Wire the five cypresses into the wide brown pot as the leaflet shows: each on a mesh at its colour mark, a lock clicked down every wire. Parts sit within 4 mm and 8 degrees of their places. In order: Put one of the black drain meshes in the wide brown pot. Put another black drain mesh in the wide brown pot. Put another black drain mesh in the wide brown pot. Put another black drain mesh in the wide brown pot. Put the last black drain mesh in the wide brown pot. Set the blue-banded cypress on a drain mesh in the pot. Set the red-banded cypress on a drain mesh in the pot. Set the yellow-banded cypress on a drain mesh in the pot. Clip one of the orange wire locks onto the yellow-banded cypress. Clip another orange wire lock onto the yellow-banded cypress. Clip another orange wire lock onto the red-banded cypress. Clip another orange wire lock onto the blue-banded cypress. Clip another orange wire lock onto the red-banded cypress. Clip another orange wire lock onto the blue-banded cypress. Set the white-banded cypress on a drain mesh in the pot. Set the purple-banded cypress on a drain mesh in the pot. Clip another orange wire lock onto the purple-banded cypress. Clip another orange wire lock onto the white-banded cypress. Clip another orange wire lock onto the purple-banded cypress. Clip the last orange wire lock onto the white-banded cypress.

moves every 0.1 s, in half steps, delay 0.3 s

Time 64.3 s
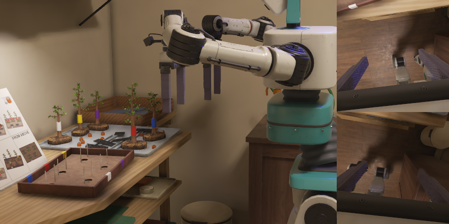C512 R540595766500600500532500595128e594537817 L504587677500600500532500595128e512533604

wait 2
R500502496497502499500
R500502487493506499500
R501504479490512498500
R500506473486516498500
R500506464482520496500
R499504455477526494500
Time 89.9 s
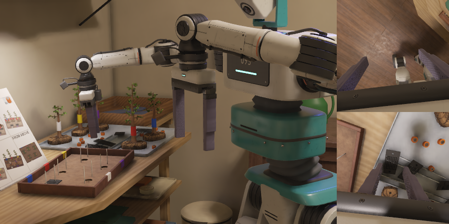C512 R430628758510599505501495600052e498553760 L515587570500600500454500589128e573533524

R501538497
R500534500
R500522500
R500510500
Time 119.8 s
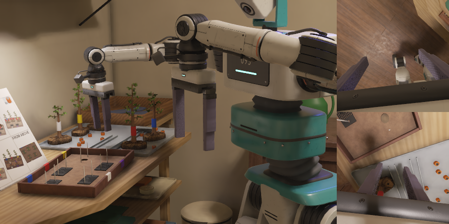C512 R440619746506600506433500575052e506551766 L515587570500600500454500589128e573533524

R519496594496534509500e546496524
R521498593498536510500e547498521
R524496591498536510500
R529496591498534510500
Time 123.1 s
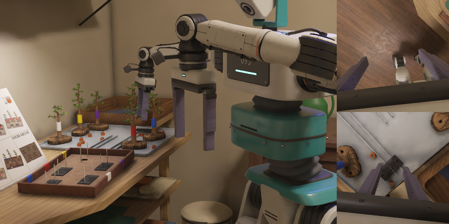C512 R471627822489599496462499592052e536551778 L515587570500600500454500589128e573533524

R504500500503466496527
R504500498503466496500
R504500500503466496500
R504500500503466496500
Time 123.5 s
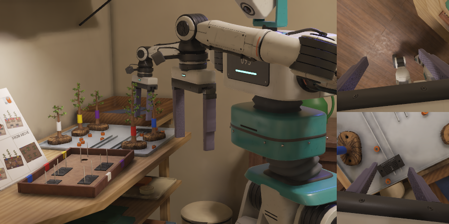C512 R472627822493600496439499580088e534551778 L515587570500600500454500589128e573533524

R504500500504468498500
R504500500504468498500
R505502502504466498500
R502504499504466498500
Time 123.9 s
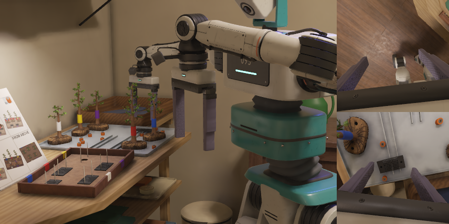C512 R473627822497600496420500561094e533551777 L515587570500600500454500589128e573533524

R502506499504472498500
R503508501504480498500
R501506502502490499500
hold
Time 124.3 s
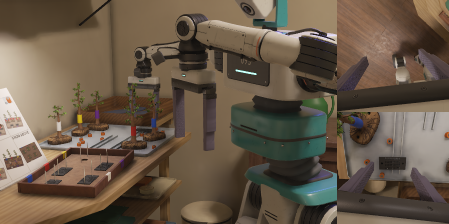C512 R473627822499600499407500538094e534551778 L515587570500600500454500589128e573533524

hold
hold
R499508498
R499516498
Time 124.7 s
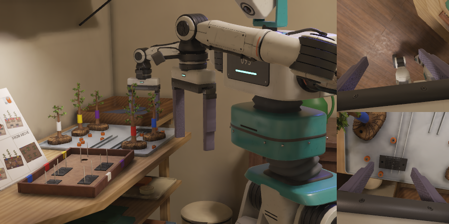C512 R474628822500600500404500529094e534551778 L515587570500600500454500589128e573533524

R499528498
R500538500500498500500
R500540500
R500534500
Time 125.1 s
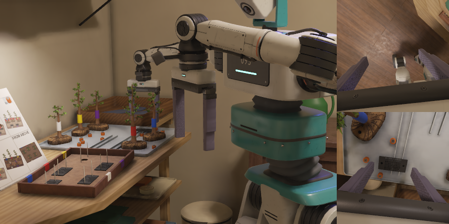C512 R473631822500600500404500529094e533551777 L515587570500600500454500589128e573533524

R500520500
R500510500
R500504500
hold
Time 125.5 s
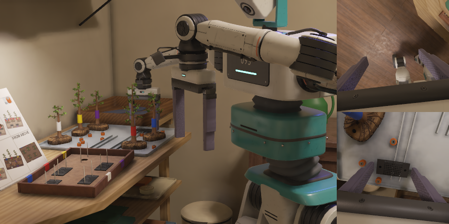C512 R473639821500600500404500528094e532553777 L515587570500600500454500589128e573533524

hold
R500500500500500500483
hold
hold
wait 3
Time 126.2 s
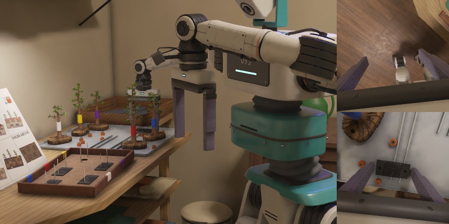C512 R473640821500600500404500528094e531553777 L515587570500600500454500589128e573533524

hold
R500500500500500500495
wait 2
R499476498
R491452491500502500500
R469444471500510500500
R446448452500518500500
